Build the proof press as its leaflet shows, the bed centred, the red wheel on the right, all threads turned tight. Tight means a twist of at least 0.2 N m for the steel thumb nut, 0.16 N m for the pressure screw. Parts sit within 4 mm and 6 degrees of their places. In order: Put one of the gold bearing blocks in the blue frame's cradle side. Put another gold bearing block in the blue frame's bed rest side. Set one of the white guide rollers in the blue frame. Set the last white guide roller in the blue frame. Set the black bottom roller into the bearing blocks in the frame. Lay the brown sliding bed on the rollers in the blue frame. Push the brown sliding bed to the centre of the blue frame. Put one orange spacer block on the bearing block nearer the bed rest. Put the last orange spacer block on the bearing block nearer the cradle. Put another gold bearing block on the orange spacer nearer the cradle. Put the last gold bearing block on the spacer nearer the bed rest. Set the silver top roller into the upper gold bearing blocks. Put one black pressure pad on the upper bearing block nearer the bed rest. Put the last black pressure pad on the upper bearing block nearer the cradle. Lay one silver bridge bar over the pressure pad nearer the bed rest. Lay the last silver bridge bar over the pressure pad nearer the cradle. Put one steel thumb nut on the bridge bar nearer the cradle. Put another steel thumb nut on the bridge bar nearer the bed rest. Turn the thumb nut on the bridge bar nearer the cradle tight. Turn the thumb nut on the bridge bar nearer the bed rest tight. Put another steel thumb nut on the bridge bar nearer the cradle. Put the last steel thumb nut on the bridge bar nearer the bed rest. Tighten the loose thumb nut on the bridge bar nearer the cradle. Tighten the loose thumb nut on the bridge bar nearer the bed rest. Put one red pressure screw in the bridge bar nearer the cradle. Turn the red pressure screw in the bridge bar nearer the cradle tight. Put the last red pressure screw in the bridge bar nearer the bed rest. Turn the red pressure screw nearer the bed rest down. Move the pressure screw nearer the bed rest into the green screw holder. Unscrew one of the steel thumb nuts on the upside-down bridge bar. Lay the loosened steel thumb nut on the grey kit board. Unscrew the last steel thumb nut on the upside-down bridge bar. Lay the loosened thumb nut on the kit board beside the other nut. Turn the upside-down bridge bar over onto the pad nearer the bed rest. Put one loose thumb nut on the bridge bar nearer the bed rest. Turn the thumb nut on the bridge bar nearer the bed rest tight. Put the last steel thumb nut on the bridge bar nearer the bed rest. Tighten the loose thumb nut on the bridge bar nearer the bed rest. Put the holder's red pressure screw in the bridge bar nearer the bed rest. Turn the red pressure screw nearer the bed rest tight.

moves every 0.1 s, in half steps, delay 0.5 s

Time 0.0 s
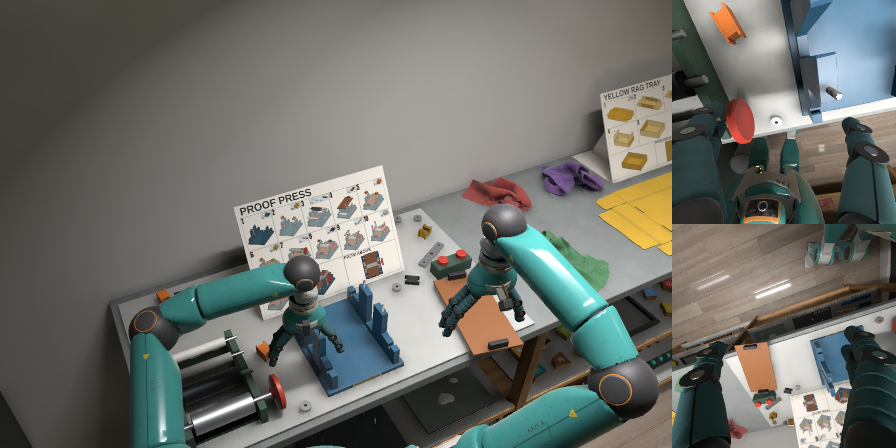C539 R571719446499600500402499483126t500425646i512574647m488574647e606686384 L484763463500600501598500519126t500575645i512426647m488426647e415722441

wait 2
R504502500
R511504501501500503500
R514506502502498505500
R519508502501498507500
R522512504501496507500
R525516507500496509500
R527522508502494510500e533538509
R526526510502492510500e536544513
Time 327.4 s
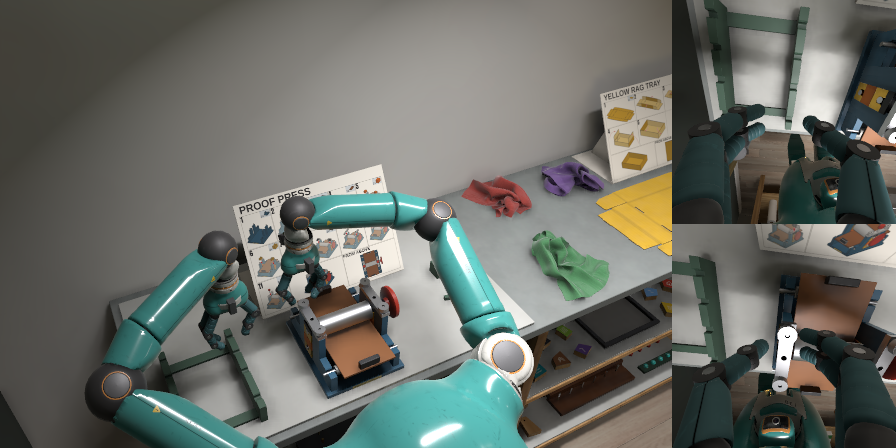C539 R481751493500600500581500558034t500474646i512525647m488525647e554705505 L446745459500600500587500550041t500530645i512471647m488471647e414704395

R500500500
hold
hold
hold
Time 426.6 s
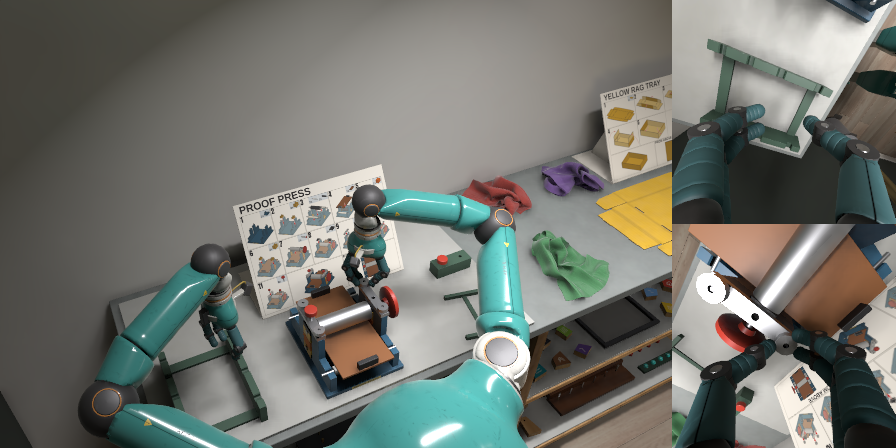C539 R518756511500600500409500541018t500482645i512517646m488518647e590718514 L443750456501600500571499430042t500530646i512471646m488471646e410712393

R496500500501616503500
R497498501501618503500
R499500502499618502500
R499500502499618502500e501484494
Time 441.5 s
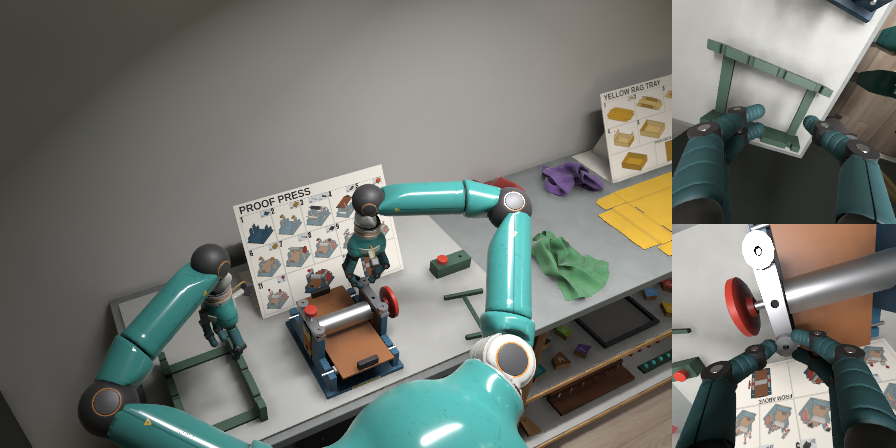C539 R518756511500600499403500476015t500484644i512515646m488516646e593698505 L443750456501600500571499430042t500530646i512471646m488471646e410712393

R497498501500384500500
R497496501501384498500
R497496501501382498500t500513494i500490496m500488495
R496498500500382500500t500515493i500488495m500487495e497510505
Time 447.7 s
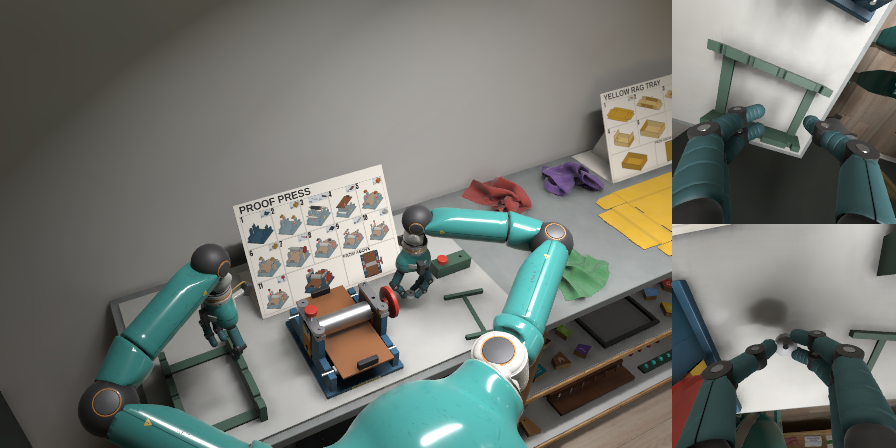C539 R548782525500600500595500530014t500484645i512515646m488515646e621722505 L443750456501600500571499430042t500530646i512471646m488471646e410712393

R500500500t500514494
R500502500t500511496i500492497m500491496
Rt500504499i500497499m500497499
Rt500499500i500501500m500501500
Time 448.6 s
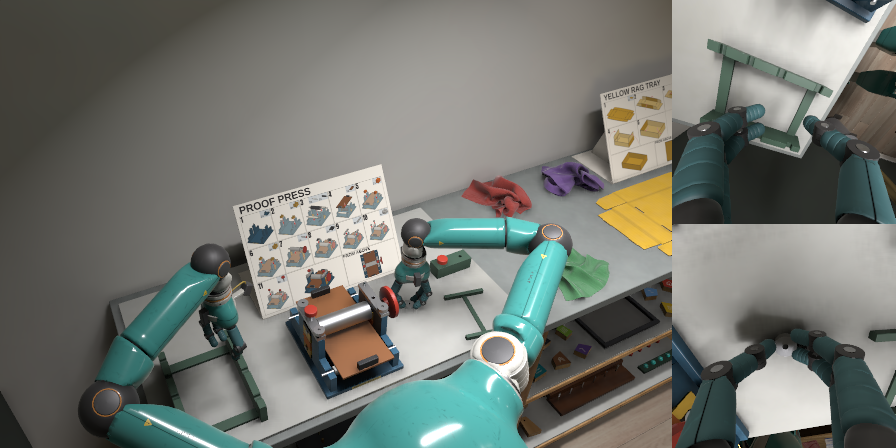C539 R549790525500600500597500523016t500482645i512515646m488516646e620723506 L443750456501600500571499430042t500530646i512471646m488471646e410712393

hold
Rt500498500
hold
hold
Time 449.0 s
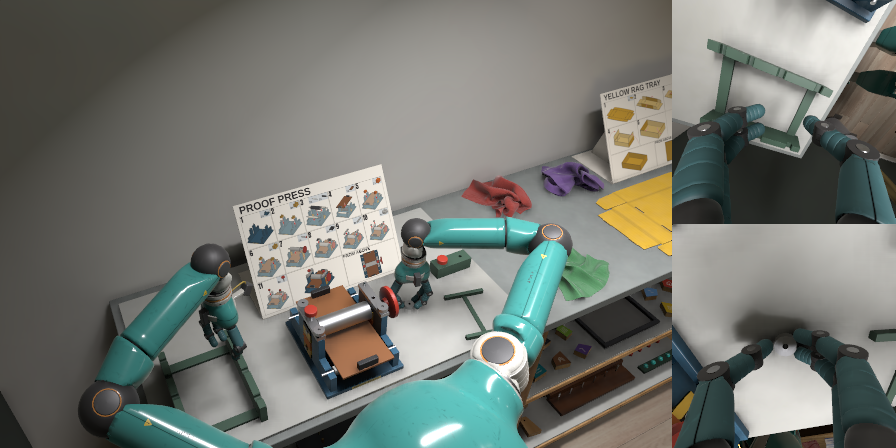C539 R548790525500600500597500523024t500478645i512519646m488519646e620723506 L443750456501600500571499430042t500530646i512471646m488471646e410712393

R500496500500502500500
R500470500500512500500
R500440500500526500500
R501426498500550500500
R500424500500570500500
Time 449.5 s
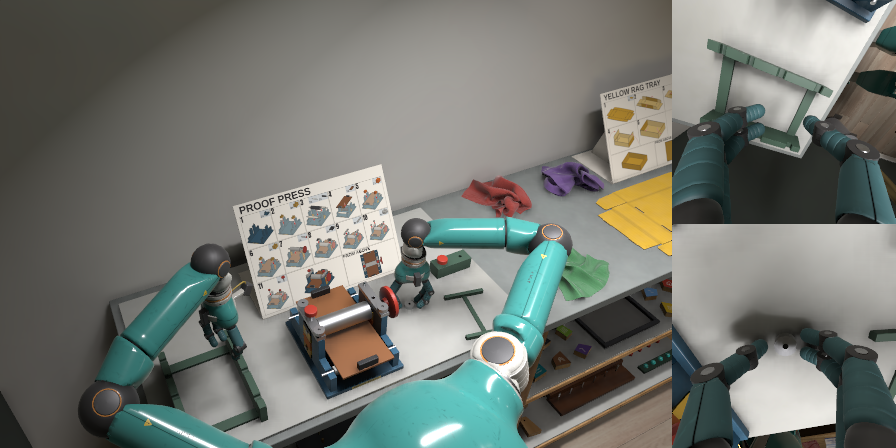C539 R548790525500600500597500523036t500473645i512526646m488526646e620723506 L443750456501600500571499430042t500530646i512471646m488471646e410712393

R499426497499578502500
R497428492499580502500
R493434486500580500500e490476498
R489442481500580500500
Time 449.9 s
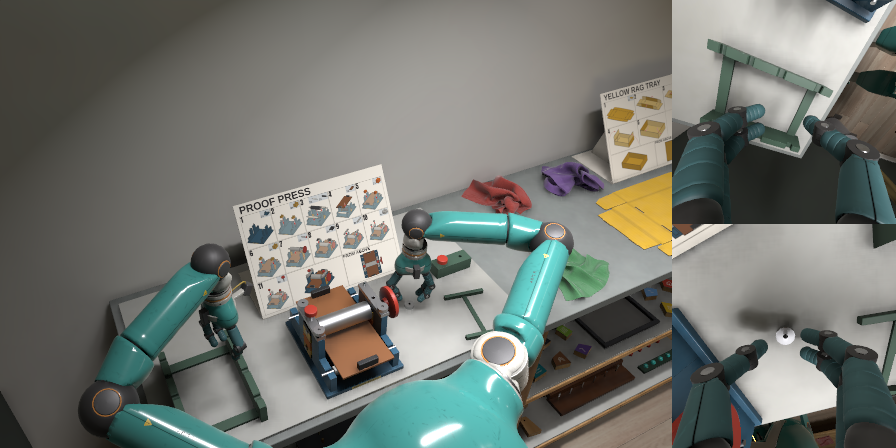C539 R548781525500600500600500508036t500473645i512526646m488526646e621722505 L443750456501600500571499430042t500530646i512471646m488471646e410712393

R483448474500580500500
R480454466498578499500
R477460460500580500500
R471468453499580502500
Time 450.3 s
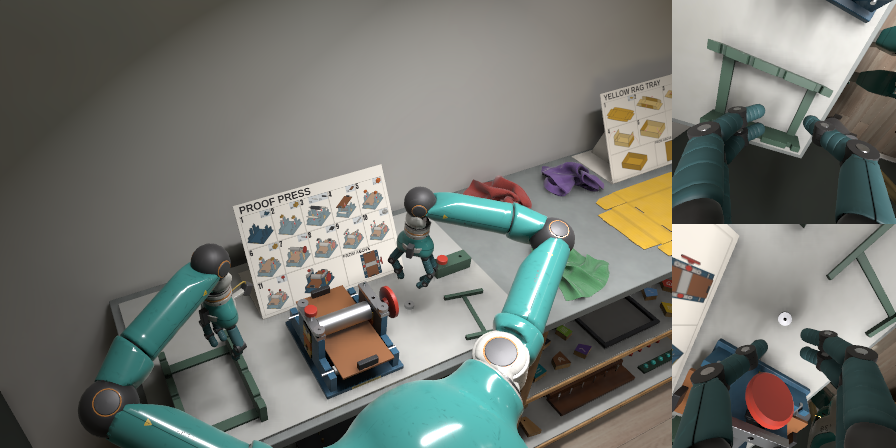C539 R548765524499600500587501451036t500473645i512526646m488526646e620718504 L443750456501600500571499430042t500530646i512471646m488471646e410712393

R468474445499580502500e472474502
R464480441500580500500e469468501
R463486438500580500500
R463492438499580502500
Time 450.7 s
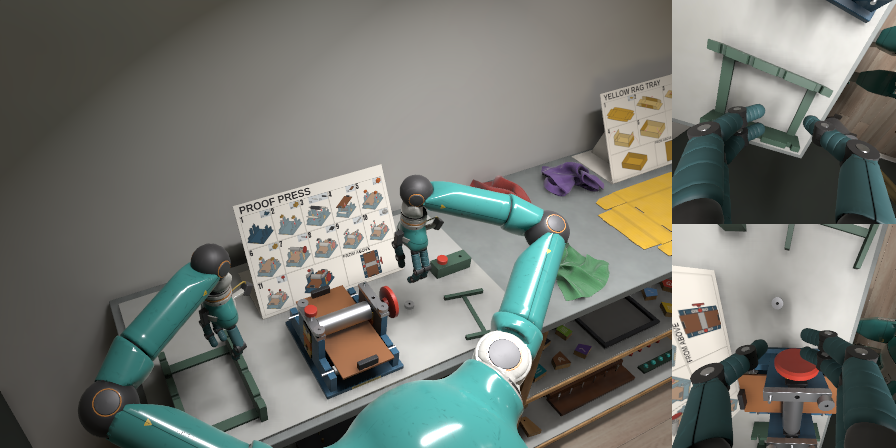C539 R544753517500600500544500410036t500473645i512526646m488526646e616713505 L443750456501600500571499430042t500530646i512471646m488471646e410712393

R464496441499580502500
R468502445499578502500
R478516463499562502500
R489528481499542502500
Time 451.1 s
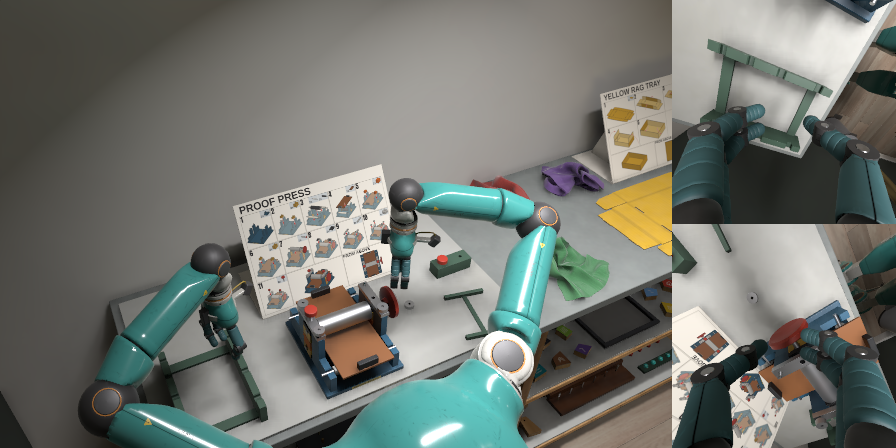C539 R537748505500600501484501401036t500473645i512526646m488526646e610708505 L443750456501600500571499430042t500530646i512471646m488471646e410712393

R496520494499520502500
R499508497
hold
R500500500498500499500
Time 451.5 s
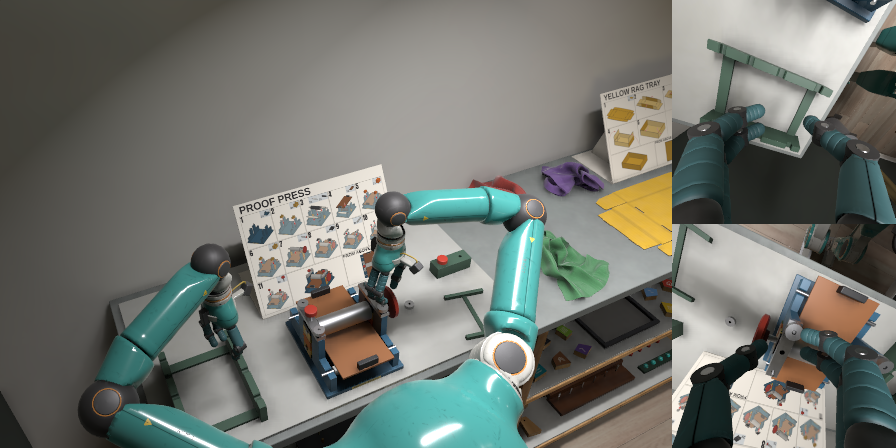C539 R529748492500600501433501426036t500473645i512526646m488526646e602703506 L443750456501600500571499430042t500530646i512471646m488471646e410712393

hold
R499502502500504500500t500504500i500497500m500497500
R499518502500516500500t500512500i500489500m500489500
R499532502500526500500
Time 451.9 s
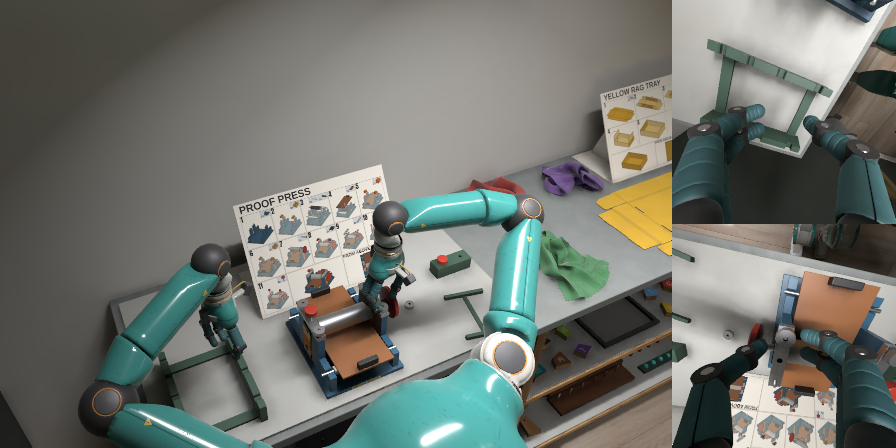C539 R528751491500600501423500436036t500473645i512526646m488526646e601703506 L443750456501600500571499430042t500530646i512471646m488471646e410712393

R499524502499518502500t500510500i500489500m500489500
R500508500499506502500t500505498i500497499m500496499
Rt500506498i500498499
Rt500507497i500497498m500496498
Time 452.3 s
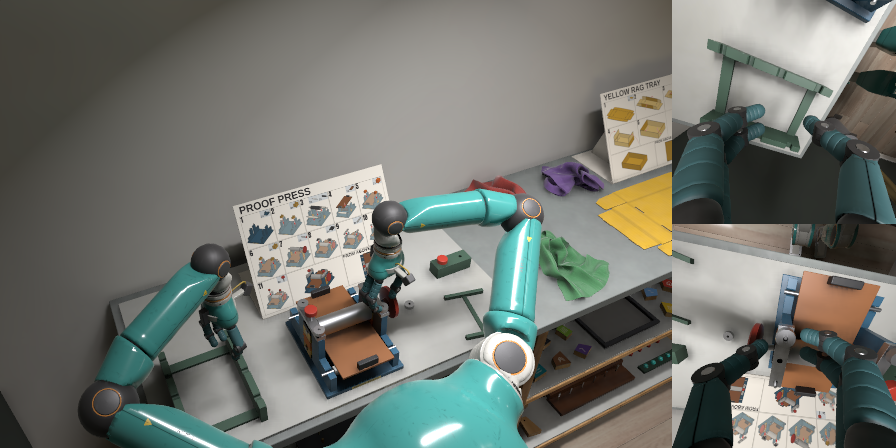C539 R528752491500600500421500438033t500475645i512525646m488524646e601703506 L443750456501600500571499430042t500530646i512471646m488471646e410712393

Rm500495498
R500504500500492500500t500508497i500496499e499496497
R499502502500460500500i500495499m500494498e496498498
R497502501501426498500t500509497i500494498m500493498
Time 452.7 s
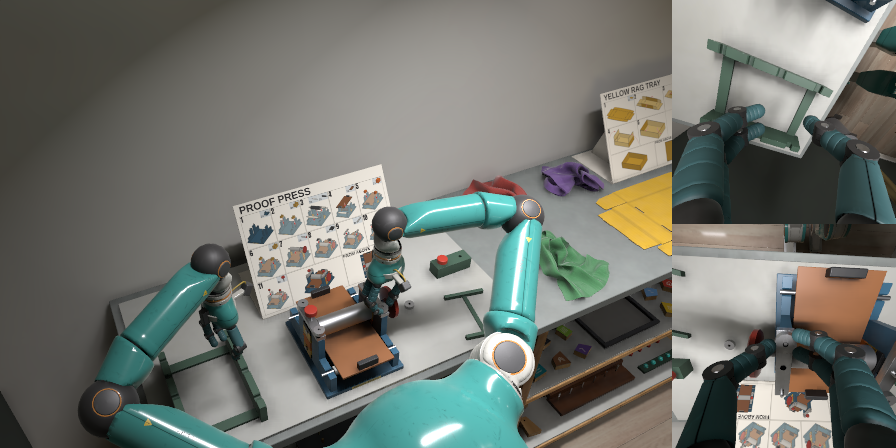C539 R528755491500600500415500447017t500483645i512517646m488517647e601704507 L443750456501600500571499430042t500530646i512471646m488471646e410712393

R497504501499410497500t500510496i500491497m500492497
R499502502499406497500
R500502500500406500500t500511495i500489496m500494498
R501502498500406500500e498508504
R503504499501406498500t500511496i500486495
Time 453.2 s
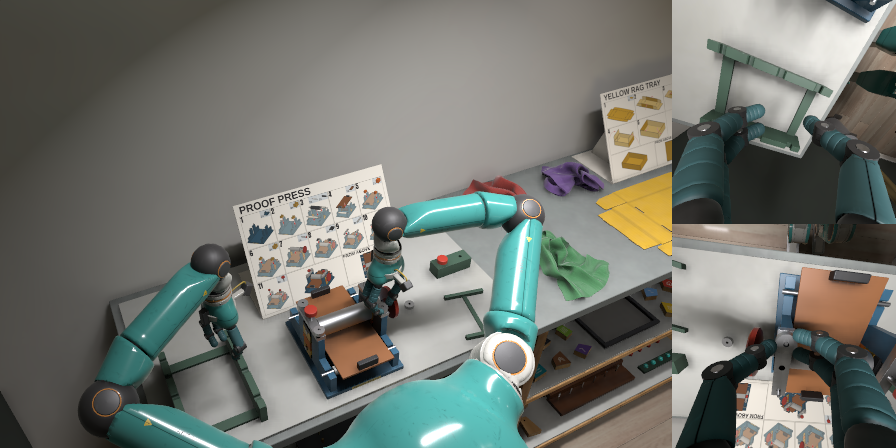C539 R528755491500600500422500437017t500484645i512518646m488517646e601704506 L443750456501600500571499430042t500530646i512471646m488471646e410712393

R504504500502412496500
R506504501499444497500t500505499i500490497
R507506503499478497500t500501501i500491498m500502501
hold
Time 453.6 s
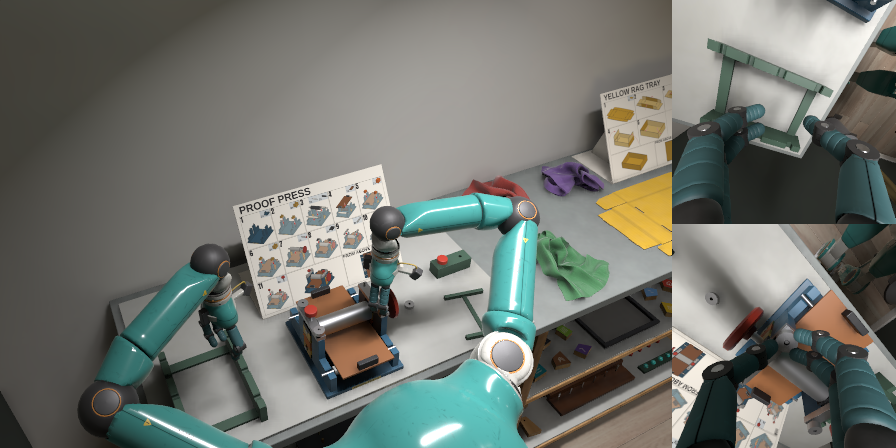C539 R527755492500600500479500402013t500485644i512519646m488512645e600707508 L443750456501600500571499430042t500530646i512471646m488471646e410712393

hold
R507504503499524497500t500501500i500492498m500501500
R508502502498548499500i500497499m500501500
R507502503500536500500t500499500i500501500
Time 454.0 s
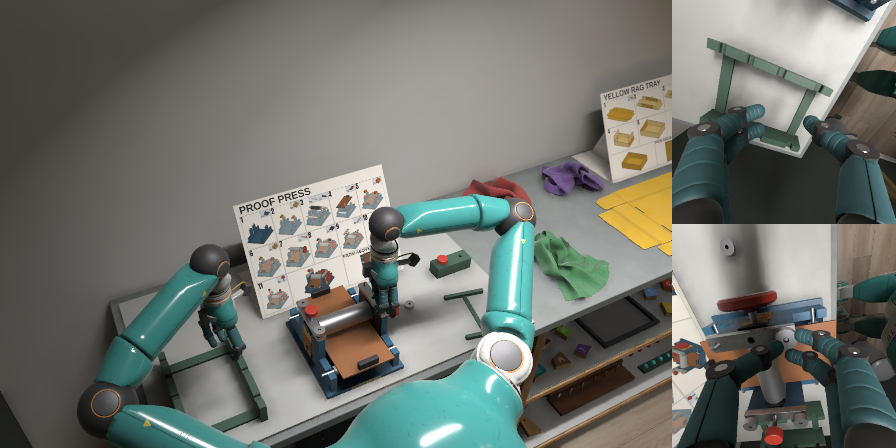C539 R526755491500600500535500406006t500491642i512520646m488508644e599708509 L443750456501600500571499430042t500530646i512471646m488471646e410712393

R506502501501520498500t500498500i500504500m500502500
R506502501499542497500t500496500i500505500m500503500e505488494
R506504501498574499500t500495500i500506500m500504500
R506504501499594502500t500486502i500507500m500514501
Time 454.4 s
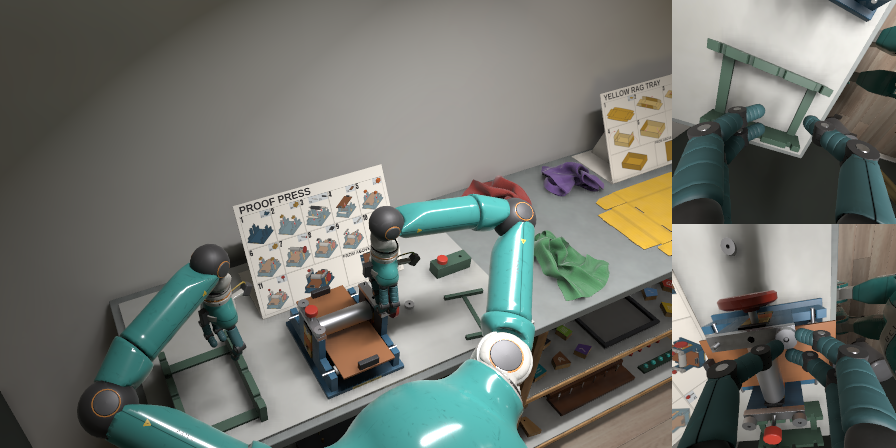C539 R527755491500600500525500403006t500491642i512519647m488509644e599708509 L443750456501600500571499430042t500530646i512471646m488471646e410712393

R504506500500602500500t500482503i500503500m500513502
R503508499500604500500t500481504
R501506498499598502500t500493502i500499500e506488492
R501504498499562502500t500500501m500502501
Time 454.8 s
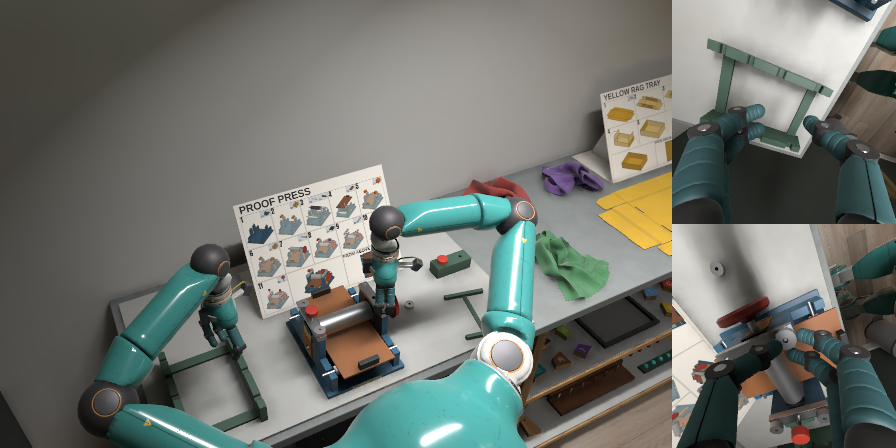C539 R527755491500600500501500400010t500489642i512522647m488511644e599706508 L443750456501600500571499430042t500530646i512471646m488471646e410712393

hold
hold
R500500500500500500500
hold
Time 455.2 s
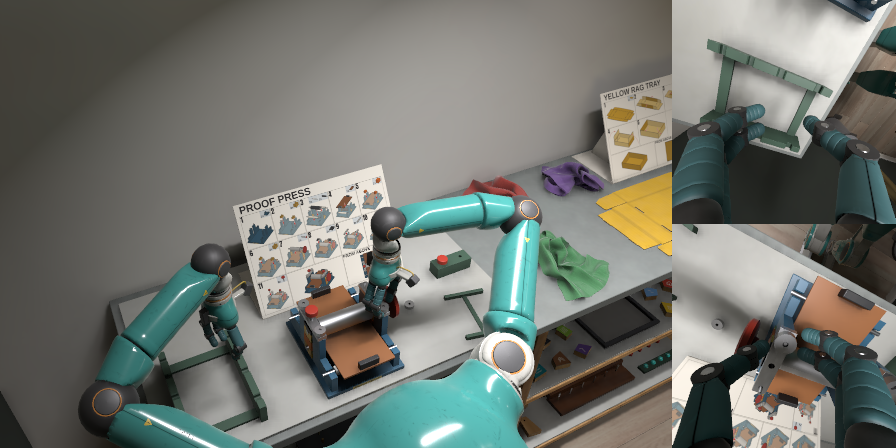C539 R528756491500600500433500426036t500473645i512527647m488523646e600705507 L443750456501600500571499430042t500530646i512471646m488471646e410712393

hold
R502500501
Rt500504500i500495500m500496500
R502500501t500512500i500487500m500488500
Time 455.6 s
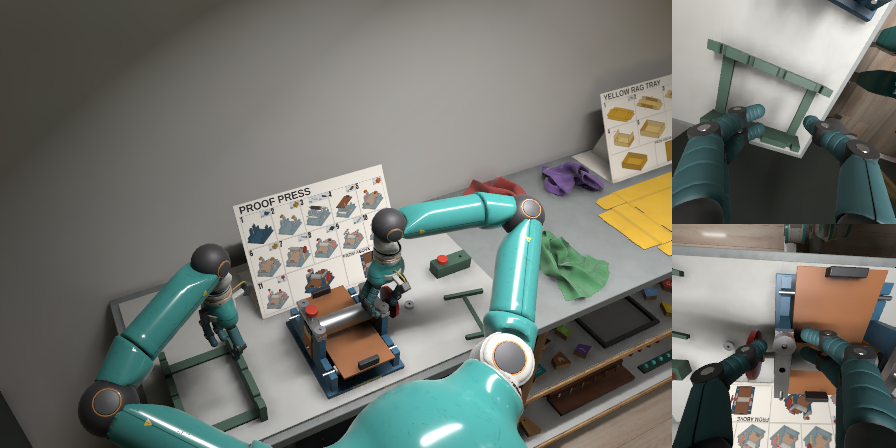C539 R528756491500600499415500447036t500473646i512526647m488526647e601704506 L443750456501600500571499430042t500530646i512471646m488471646e410712393

Rt500512500i500487500m500488500
Rt500503499i500497499m500497499
Rt500510496i500492497m500492497
Rt500519491i500486494m500485494
Rt500524488i500481492m500480492
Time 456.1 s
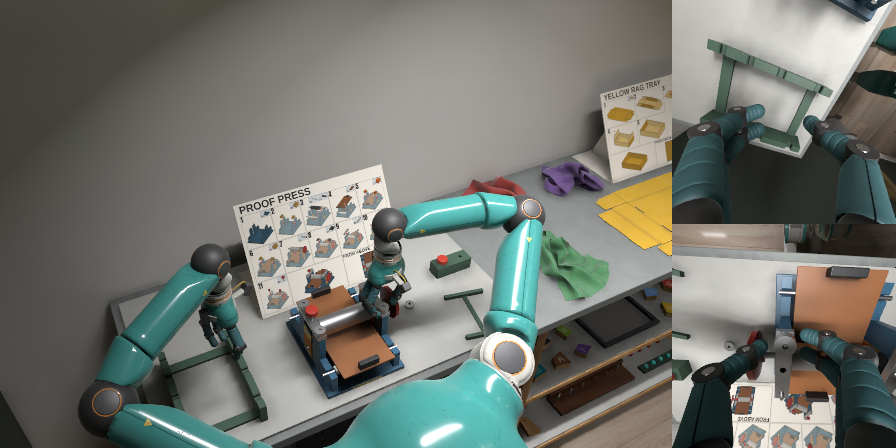C539 R528756491500600499415500447032t500475646i512524647m488524647e602704506 L443750456501600500571499430042t500530646i512471646m488471646e410712393

Rt500523488
R500498500500494500500t500525487i500480491m500479491
R499498502500462500500
R499498502501426498500t500525487
R497498501501410498500
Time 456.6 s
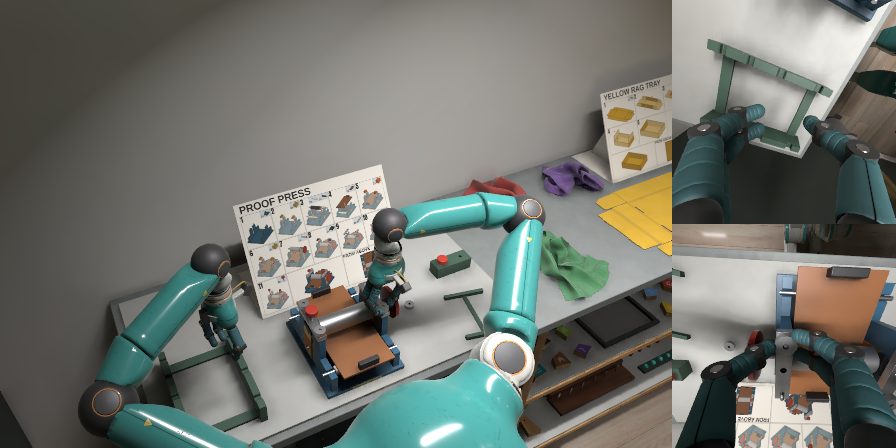C539 R528757491500600499415500447016t500483645i512516646m488516646e602704506 L443750456501600500571499430042t500530646i512471646m488471646e410712393

R497498501501414498500
R497498501500446500500e497500501
R500498500
R500498500
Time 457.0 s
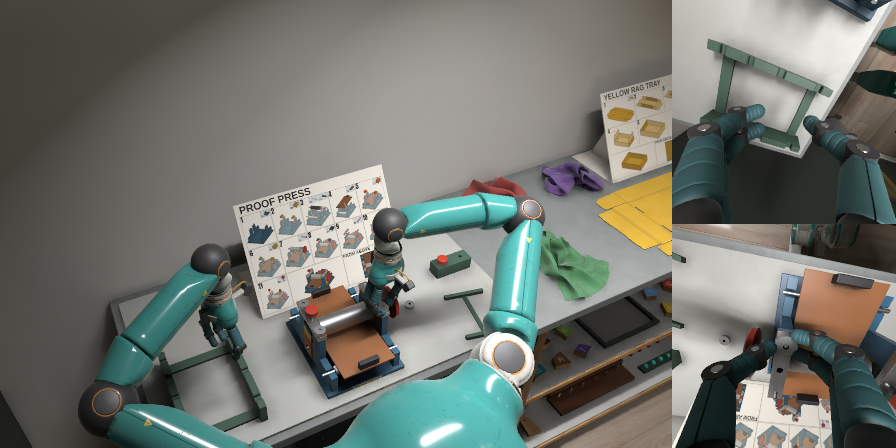C539 R528757491500600499427499431015t500484644i512515646m488516646e602704507 L443750456501600500571499430042t500530646i512471646m488471646e410712393

hold
hold
hold
hold
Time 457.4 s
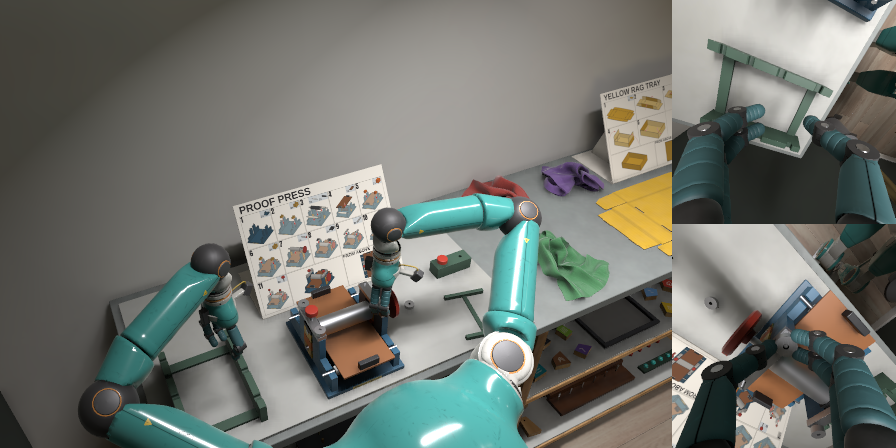C539 R528757491500600499469499405014t500484644i512515646m488516646e600706508 L443750456501600500571499430042t500530646i512471646m488471646e410712393

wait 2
R497496501501452498500
R497496501501404498500
R497496501500390500500
R498496499500390500500e496508505
R496496498503388499500
R496496498503388499500
